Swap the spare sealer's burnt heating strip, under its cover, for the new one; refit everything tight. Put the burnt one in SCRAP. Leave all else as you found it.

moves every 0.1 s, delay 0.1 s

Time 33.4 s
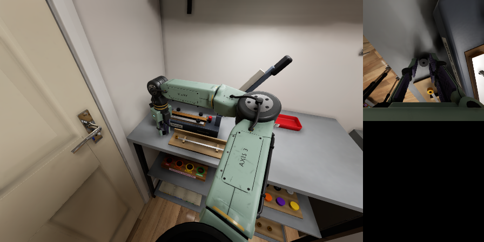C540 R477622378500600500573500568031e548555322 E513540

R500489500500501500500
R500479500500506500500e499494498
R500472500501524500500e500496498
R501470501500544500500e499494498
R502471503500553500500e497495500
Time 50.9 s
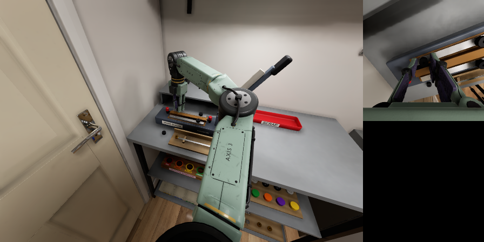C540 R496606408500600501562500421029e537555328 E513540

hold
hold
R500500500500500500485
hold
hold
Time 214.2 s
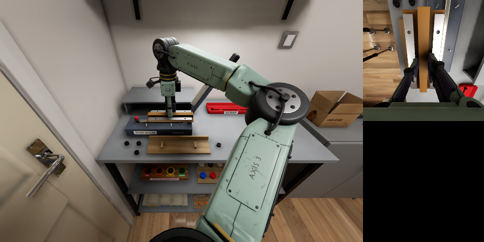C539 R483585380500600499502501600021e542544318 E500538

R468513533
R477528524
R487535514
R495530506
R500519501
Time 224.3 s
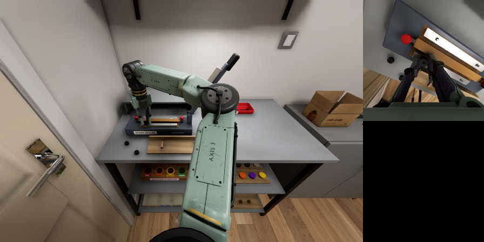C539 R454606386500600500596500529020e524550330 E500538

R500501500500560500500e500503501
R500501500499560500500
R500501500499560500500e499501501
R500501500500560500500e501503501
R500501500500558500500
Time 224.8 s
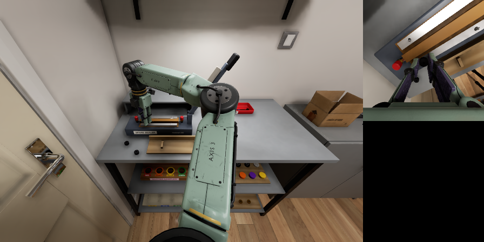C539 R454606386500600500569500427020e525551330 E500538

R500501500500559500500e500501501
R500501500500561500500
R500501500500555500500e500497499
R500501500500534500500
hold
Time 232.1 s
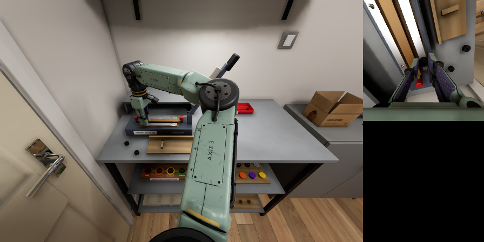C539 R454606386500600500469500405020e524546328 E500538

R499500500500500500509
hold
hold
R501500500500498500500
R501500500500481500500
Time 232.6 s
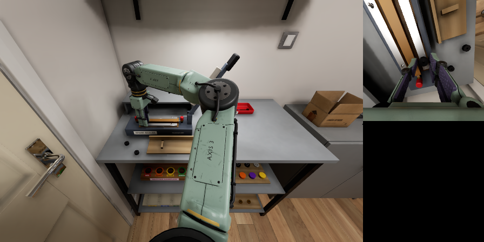C539 R454606386500600500469500405029e524546328 E500538

R500500500500459500500
R500500500500447500500
R500500500500443500500
R500500500500443500500
R499500500500444500500
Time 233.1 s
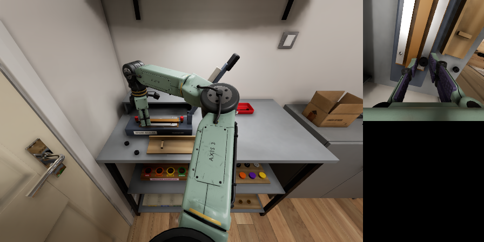C539 R454606386500600500539500408029e525550329 E500538

R499500500500443500500
R500500500500442500500
R500500500500444500500
R500500499500444500500
R500500499500443500500
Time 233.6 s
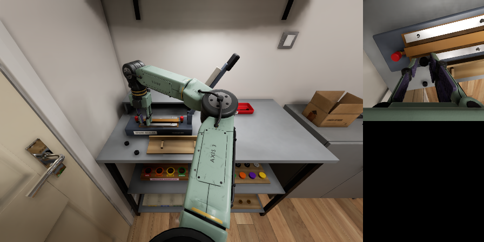C539 R454606386500600500599500487029e525555331 E500538

R500500500500442500500
R500501500500443500500
R500501500500445500500
R500500500500443500500
R500500500500443500500
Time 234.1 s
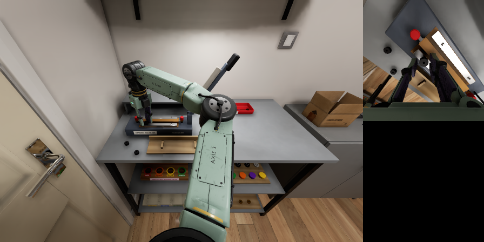C539 R454606386500600500561500579029e525560332 E500538

R500500499500443500500
R500500500500442500500
R501500500500443500500
R501500500500444500500
R500500500500444500500e500495499
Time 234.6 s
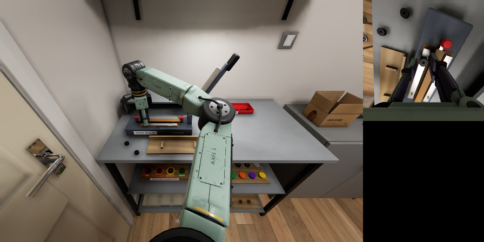C539 R454606386500600500461500592029e525563333 E500538

R500500501500442500500
R500500500500443500500
R500501500500444500500
R500500500500462500500
R500499500500485500500
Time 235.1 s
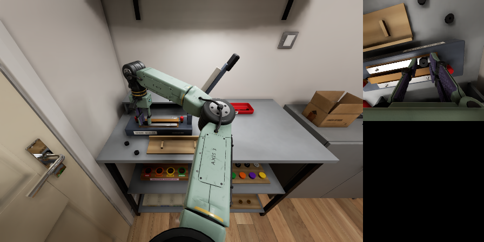C539 R454606386500600500400500506029e525564333 E500538

hold
hold
R500500500500500500485
hold
hold
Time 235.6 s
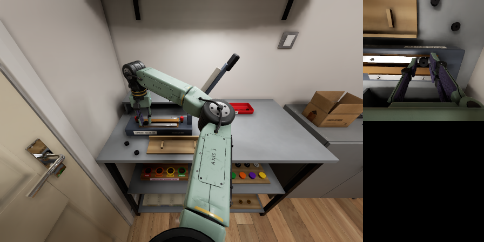C539 R454606386500600500400500499028e525564333 E500538

hold
hold
hold
R500500501500501500492
hold
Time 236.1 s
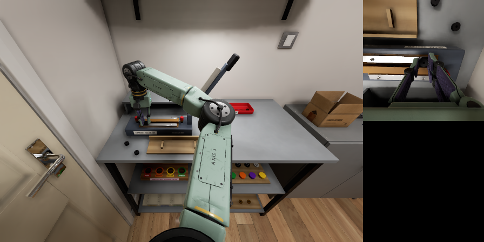C539 R454606386500600500400500500020e525564333 E500538

R500500500500509500500
R500500500500530500500
R500500500500548500500
R500500500500556500500
R500500500500557500500
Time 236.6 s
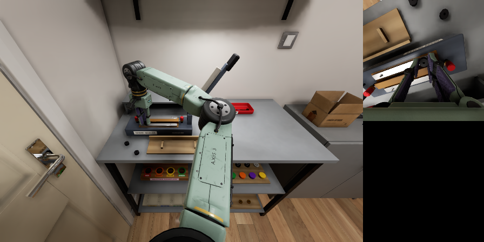C539 R454606386500600500418500557020e525562333 E500538

R500500500500557500500
R500500500500557500500
R500500500500557500500
R500500500500556500500
R500500500500556500500
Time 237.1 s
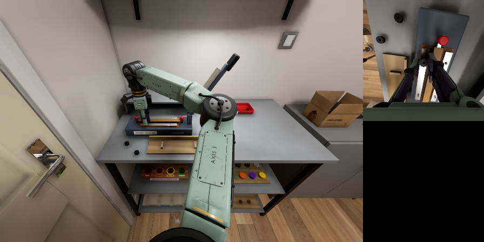C539 R454606386500600500509500600020e526558332 E500538

R500500500500556500500
R500500500500556500500
R500500500500556500500
R500500500499556500500
R500500500499557500500
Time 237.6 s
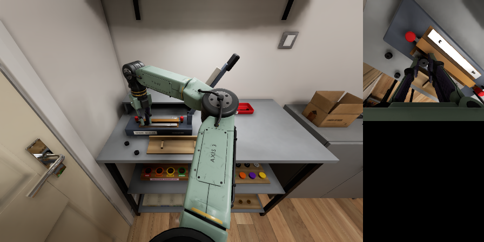C539 R454606386500600500585500553020e525554331 E500538

R500500500500557500500
R500500500500556500500
R500500500500557500500e500501500
R500500500500558500500
R500500500499557500500e499498500
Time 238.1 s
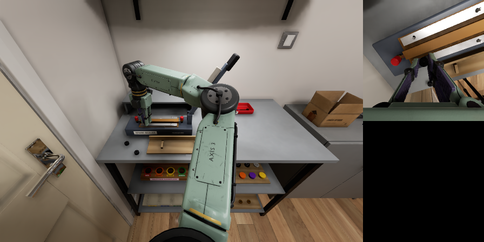C539 R454606386500600500583500444020e524550329 E500538

R500500500499557500500e500503502
R500500500500556500500
R500500500500556500500e499497499
R500500500500557500500
R500500500500548500500
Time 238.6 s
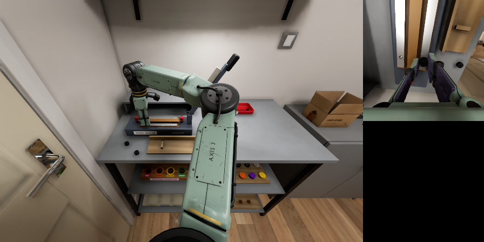C539 R454606386500600500502500400020e525550329 E500538

R499500500500526500500
R499500500500509500500
hold
hold
R499500500500499500510
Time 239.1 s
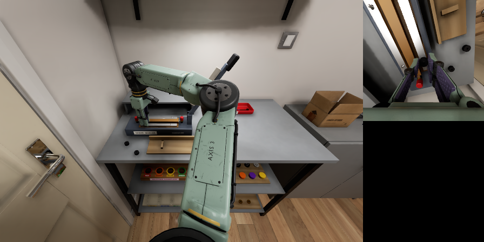C539 R454606386500600500468500405020e524547329 E500538

R499500500500499500509
hold
hold
R501500500500491500500
R500500500500470500500
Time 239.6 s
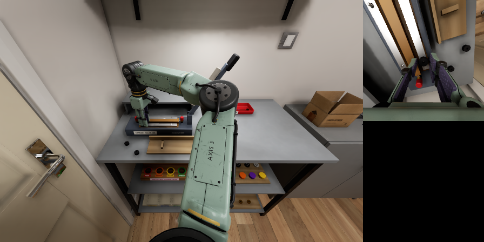C539 R454606386500600500473500404029e524548329 E500538

R500500500500452500500
R500500500500445500500
R500500500500443500500
R500501500500444500500
R500500500500444500500
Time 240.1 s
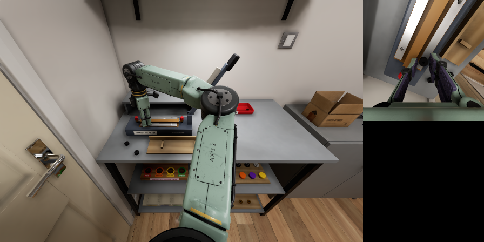C539 R454606386500600500564500423029e525553330 E500538

R500500500500442500500
R500500500500444500500
R500501500500445500500
R500500500500444500500
R500500500500443500500
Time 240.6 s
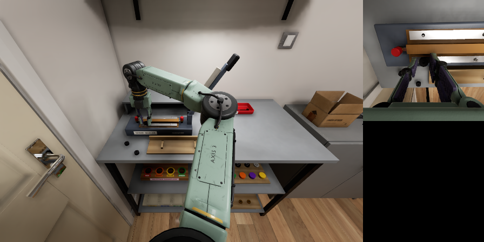C539 R454606386500600500598500518029e525558332 E500538

R500500499500444500500
R500500499500444500500
R500500500500443500500
R500500500500443500500
R500500500500444500500
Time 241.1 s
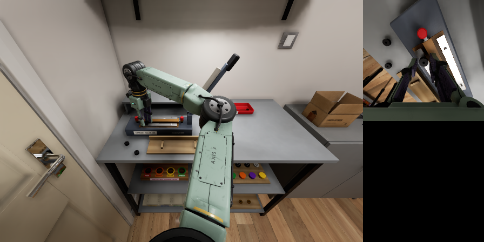C539 R454606386500600500543500590029e525561333 E500538

R500500500500444500500
R500500500500445500500
R500500500500444500500e500501500
R500500500500443500500e500496499
R501500500500444500500
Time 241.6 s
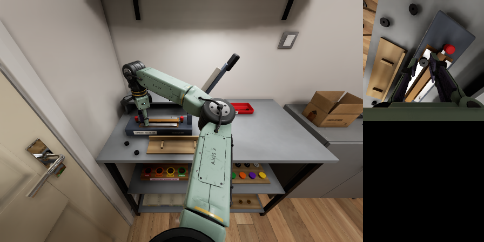C539 R454606386500600500435500576029e525562333 E500538

R501500500500443500500
R500501500500443500500
R500500501500452500500
R500500501500473500500
R500500500
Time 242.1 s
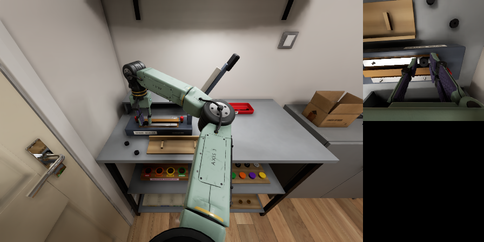C539 R455606386500600500400500501029e525564334 E500538

hold
hold
R500500500500500500471
hold
hold
hold
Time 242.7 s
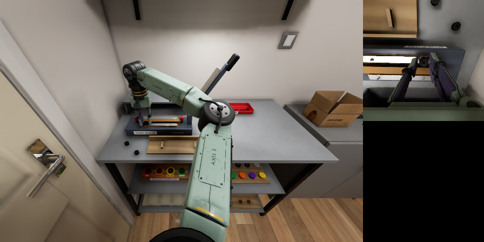C539 R455606386500600500400500500022e525564334 E500538

hold
hold
hold
hold
R500500500500509500500
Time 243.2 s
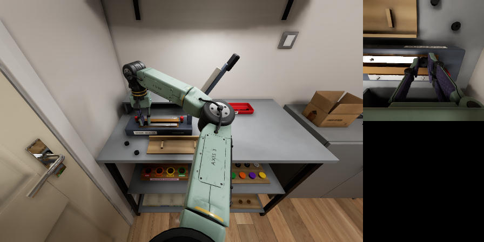C539 R454606386500600500400500500020e525564334 E500538

R500500500500531500500
R500500500500549500500
R500500500500556500500
R500500500500557500500
R500500500500557500500
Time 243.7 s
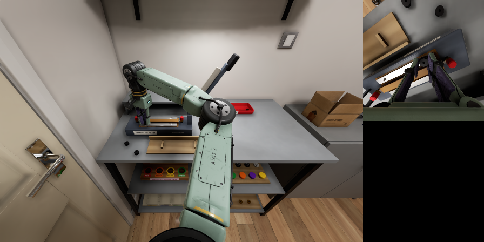C539 R454606386500600500424500565020e526562333 E500538

R499500500500557500500
R499500500500557500500
R499500500500558500500
R500500500500556500500
R500500500500558500500
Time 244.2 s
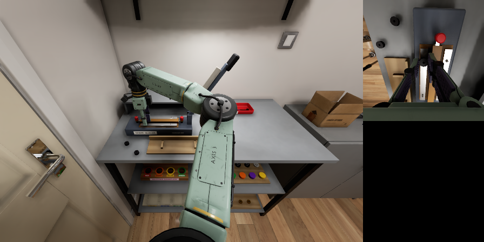C539 R454607386500600500519500598020e525558332 E500538

R500500500500558500500
R499500500500557500500
R499500500500557500500
R500500500500557500500
R500500500500558500500
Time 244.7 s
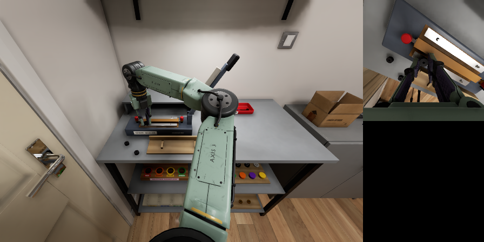C539 R454607386500600500591500541020e525554331 E500538

R500500500500558500500
R500500500500558500500e499497499
R500500500500557500500e501504501
R500500500500557500500
R500500500500550500500
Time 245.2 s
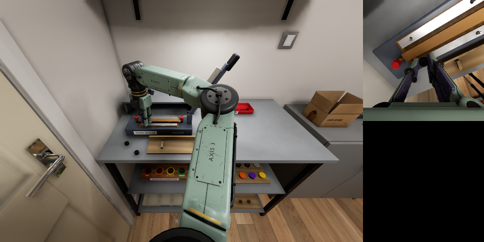C539 R454606386500600500581500441020e524551330 E500538

R500500500500527500500
hold
hold
R500500500500501500511
hold
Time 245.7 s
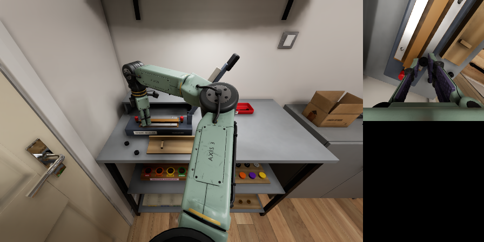C539 R454606386500600500547500412020e524549329 E500538

hold
hold
R500499500
R500490500
R502479499500499500500e502502500
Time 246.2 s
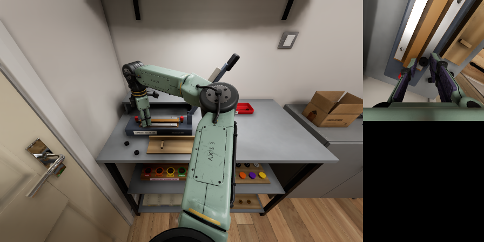C539 R454606386500600500547500412031e524549329 E500538

R520479495500485500500e518507497
R543490490500468500500
R557500487500457500500
R558507485499454500500
R559510485499453500500e549511475
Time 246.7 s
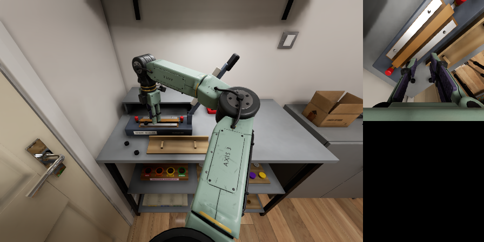C539 R469600383500600501577500436031e538551325 E500538

R559511485499454500500e546511472
R560511484500453500500
R558511485500454499500
R560511485499453499500
R558510485499453500500e533516467
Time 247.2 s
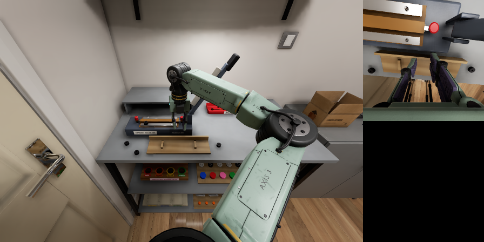C539 R504606373500600501597500525031e566561305 E500538

R559510485500453500500e531512463
R560511485500453499500e527507462
R558511486499459499500e522500462
R557512486499465499500e519503464
R544515489500478500500
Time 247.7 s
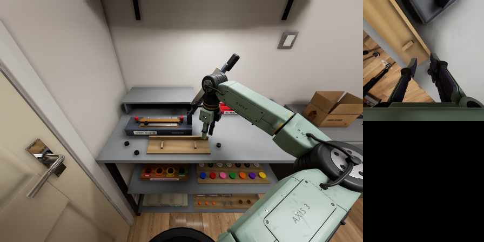C539 R536612365500600500548500588031e580565285 E500538

R526518493
R511513497
R504506499500500499500
hold
hold
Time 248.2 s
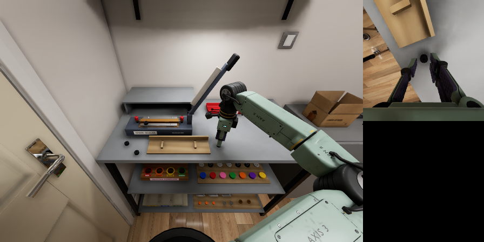C539 R546618362500600500536500593031e583569280 E500538

R499504501
R499509500
R500512500
R500512500
R500507500
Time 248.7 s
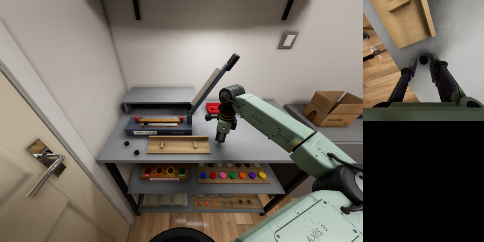C539 R546621362500600500536500593031e583570280 E500538

R500503500
R500500500
hold
R500500500500500500484
R500500500
hold
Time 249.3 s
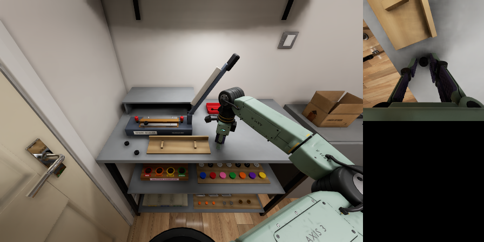C539 R546623362500600500536500593026e583571280 E500538

hold
hold
hold
R500498500500499500494
R499488500500493500500
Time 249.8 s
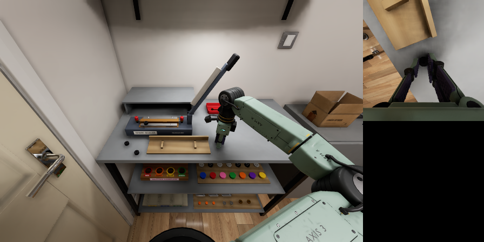C539 R546623362500600500536500593020e583571280 E500538

R496476501500485500500
R482467506500470500500
R466465511500456500500e485474522
R453473515499450499500e479476532
R446481517500448500500e477488537
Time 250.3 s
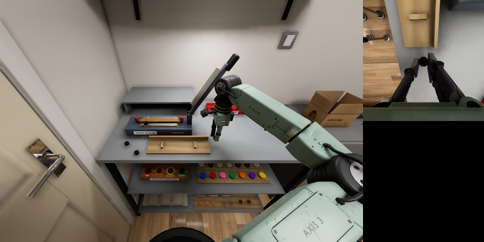C539 R538610365500600500495500600020e580564285 E500538

R446487518500449500500
R445487520500447500500
R447487524500448500500e466487537
R448486528500448501500e461486537
R454485535501449501500e458494538
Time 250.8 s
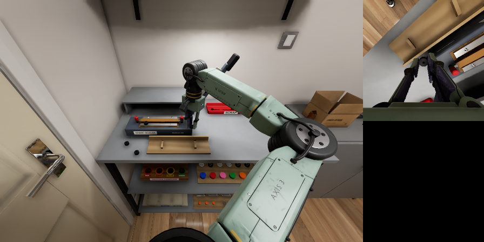C539 R507601377501600499410501544020e560557311 E500538

R459487540501450501500
R464491546501455500500
R471498546501465500500
R482511531501480500500
R494521514502493500500
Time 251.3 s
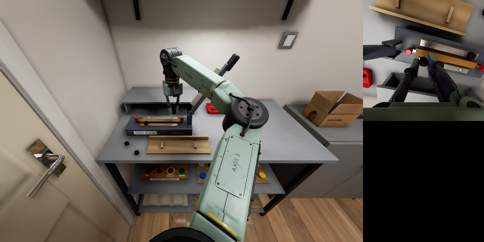C539 R489596397500600499404499472020e539558326 E500538

R501516504502499500500
R502507501
hold
hold
hold
